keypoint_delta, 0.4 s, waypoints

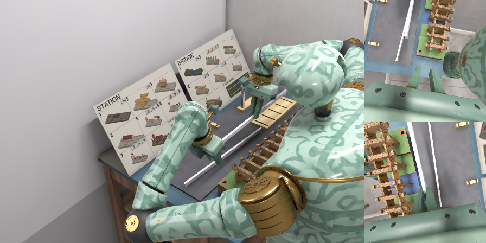R 210 853 1200, -18 97 -18, -74 -1 67, 7. L 53 804 919, 30 91 30, 70 1 -72, 22. Base. Camera 1037, -3 59 81, 100 5 0

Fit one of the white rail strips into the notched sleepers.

R546489438505499495499499501 L500500500500500500500500500 B500500500
